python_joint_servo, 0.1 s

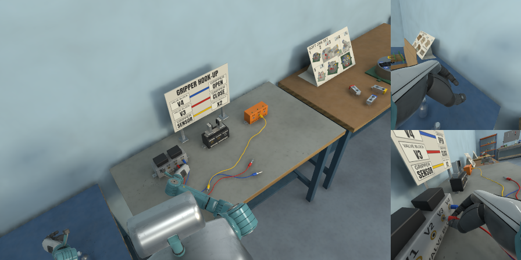R joints 36 11 -34 85 -35 -86 138, 629 -250 48, 81 -2 -59, -3 -100 0, 0, tips 14 37 123, 16 59 125, 6 44 63. L joints 19 43 6 133 17 -85 102, 521 372 230, 74 -35 -57, -43 -90 0, 15, tips 15 -26 124, 15 -68 125, 6 -43 74. Torso joints 318. Base. Camera -295 31 1301, 63 -29 -72, -54 -83 -14
right.servo_j([0.627, 0.186, -0.586, 1.491, -0.611, -1.506, 2.401])
right.gripper.move(0.000)
right.move_thumb(0.014, 0.037, 0.123)
right.move_index(0.016, 0.059, 0.125)
right.move_middle(0.006, 0.044, 0.063)
left.servo_j([0.324, 0.746, 0.097, 2.315, 0.302, -1.477, 1.780])
left.gripper.move(0.015)
left.move_thumb(0.015, -0.026, 0.124)
left.move_index(0.015, -0.068, 0.125)
left.move_middle(0.006, -0.043, 0.074)
torso.move(0.318)
base.move(0.000, 0.000, 0.000)

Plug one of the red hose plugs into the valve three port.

right.servo_j([0.645, 0.176, -0.586, 1.456, -0.610, -1.483, 2.407])
right.move_thumb(0.020, 0.069, 0.107)
right.move_index(0.022, 0.027, 0.108)
left.servo_j([0.328, 0.745, 0.093, 2.308, 0.301, -1.474, 1.779])
left.move_thumb(0.016, -0.026, 0.124)
left.move_middle(0.007, -0.043, 0.074)
